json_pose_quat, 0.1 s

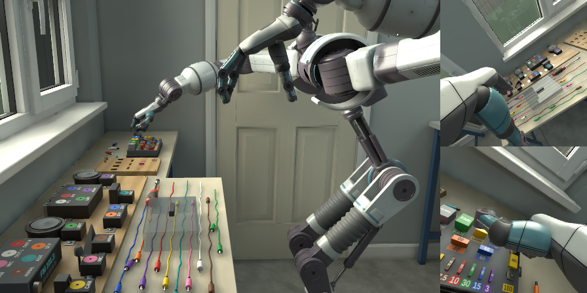R 793 -385 45, 3 1 -100, 99 -12 2, 0, tips 116 60 78, 26 82 137, 9 54 93. L 362 582 369, 0 0 -100, -100 0 0, 119, tips 22 14 152, 30 -130 154, 6 -130 154. Base. Camera 445 1503 487, 0 -97 -25, -100 0 0
{"right": {"position": [0.793, -0.385, 0.045], "rotation": [0.004, 0.749, 0.663, 0.013], "gripper": 0.000, "thumb": [0.116, 0.060, 0.078], "index": [0.026, 0.082, 0.137], "middle": [0.009, 0.054, 0.093]}, "left": {"position": [0.362, 0.582, 0.369], "rotation": [0.002, 0.706, -0.709, 0.000], "gripper": 0.119, "thumb": [0.022, 0.014, 0.152], "index": [0.030, -0.130, 0.154], "middle": [0.006, -0.130, 0.154]}, "base": [0.000, 0.000, 0.000]}

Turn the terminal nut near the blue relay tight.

{"right": {"position": [0.790, -0.380, 0.042], "rotation": [0.010, 0.859, 0.511, 0.010], "index": [0.027, 0.076, 0.135]}}
